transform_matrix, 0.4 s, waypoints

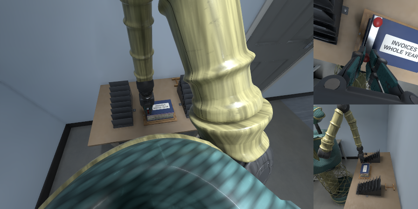R 478 -182 883, 1 0 -100, -35 -94 -1, 13. Base. Head -30 54. Camera 113 -37 1477, 51 -29 -81, -50 -87 0
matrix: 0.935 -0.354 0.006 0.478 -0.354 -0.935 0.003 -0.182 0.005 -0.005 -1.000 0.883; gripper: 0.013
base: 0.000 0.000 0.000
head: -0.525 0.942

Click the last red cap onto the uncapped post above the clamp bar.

matrix: 0.935 -0.354 0.003 0.477 -0.354 -0.935 0.004 -0.182 0.001 -0.005 -1.000 0.872; gripper: 0.000
